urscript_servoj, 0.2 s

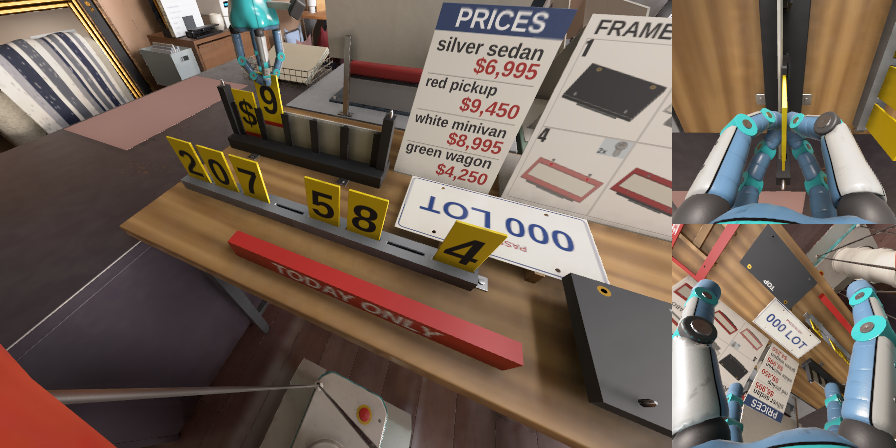R joints 133 86 -98 115 -51 98 144, 329 -300 496, 0 0 -100, 0 100 0, 126, tips 0 -73 123, 72 0 123, 0 72 123, -72 0 123. L joints 63 53 -61 69 -99 86 -108, 554 365 168, 0 0 -100, -70 -72 0, 4, tips 0 9 122, 8 0 123, 0 -8 122, -8 0 122. Torso joints 553. Base. Head 24 50. Camera 147 31 322, 59 26 -77, 41 -91 0
servoj([2.3144, 1.5028, -1.7135, 2.0132, -0.8880, 1.7055, 2.5054]) # right
rq_move(0) # right
set_thumb([0.000, -0.073, 0.123]) # right
set_index([0.072, 0.000, 0.123]) # right
set_middle([0.000, 0.072, 0.123]) # right
set_ring([-0.072, 0.000, 0.123]) # right
servoj([1.1076, 0.9309, -1.0560, 1.2078, -1.7351, 1.5031, -1.8770]) # left
rq_move(247) # left
set_thumb([0.000, 0.009, 0.122]) # left
set_index([0.008, 0.000, 0.123]) # left
set_middle([0.000, -0.008, 0.122]) # left
set_ring([-0.008, 0.000, 0.122]) # left
set_torso([0.553])
set_base([0.000, 0.000, 0.0000])
set_head([0.4180, 0.8729])

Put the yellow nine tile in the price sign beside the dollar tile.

servoj([1.0799, 0.9071, -1.0687, 1.1823, -1.7540, 1.4621, -1.8858]) # left
rq_move(255) # left
set_thumb([0.000, -0.003, 0.115]) # left
set_index([-0.010, 0.001, 0.112]) # left
set_middle([0.000, 0.009, 0.111]) # left
set_ring([0.010, 0.001, 0.110]) # left
